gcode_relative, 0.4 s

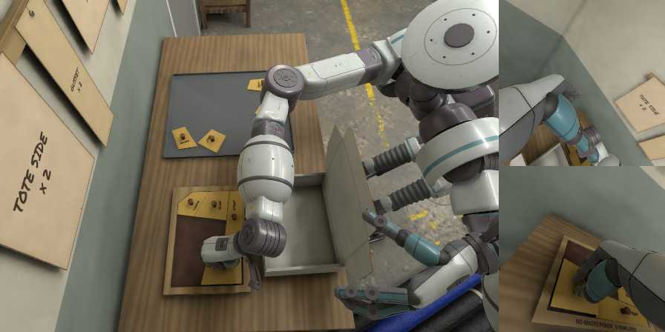R 817 304 909, -2 4 -100, 93 -37 -4, 5, tips 21 42 153, 34 66 155, 9 69 154. L 563 423 1285, 73 -60 -33, -59 -79 15, 119, tips 21 13 152, 30 -130 154, 6 -130 154. Base. Camera 768 520 1834, -8 -49 -87, -98 19 -1

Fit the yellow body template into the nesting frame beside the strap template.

T1 G91 G1 X-1.5 Y1.4 Z-6.6 A0.0 B0.0 C0.0 S0.0
